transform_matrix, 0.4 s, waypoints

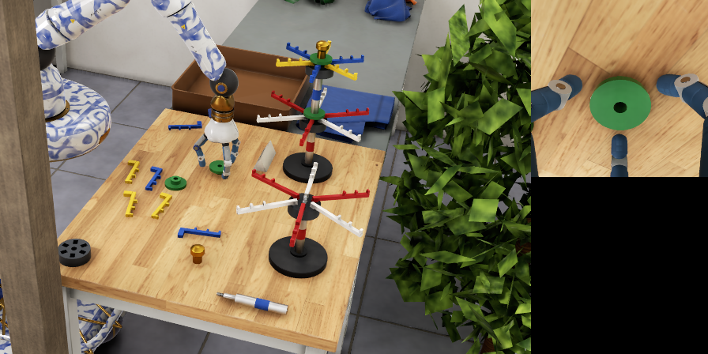R 527 121 23, 0 0 -100, 100 10 0, 78, tips 0 -47 146, 41 23 146, -40 23 146. Base. Camera 1036 -1544 1132, -18 82 -55, 96 27 7
matrix: -0.098 0.995 -0.004 0.527 0.995 0.098 -0.003 0.121 -0.003 -0.004 -1.000 0.023; gripper: 0.078; thumb: 0.000 -0.047 0.146; index: 0.041 0.023 0.146; middle: -0.040 0.023 0.146
base: 0.000 0.000 0.000

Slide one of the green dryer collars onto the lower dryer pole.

matrix: -0.098 0.995 -0.002 0.527 0.995 0.098 -0.002 0.121 -0.002 -0.002 -1.000 0.021; gripper: 0.066; thumb: 0.000 -0.038 0.147; index: 0.036 0.020 0.147; middle: -0.035 0.020 0.147
